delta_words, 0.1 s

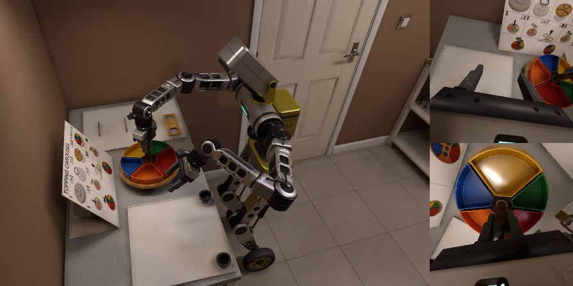R -268 1030 1082, -1 100 0, 43 0 90, 27. L -136 950 826, -71 69 -13, -19 0 98, 76. Base. Camera 1188, 2 68 74, 100 -3 0

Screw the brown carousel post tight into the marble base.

R right 0 cw 27 close 27 L right 0 B500500500
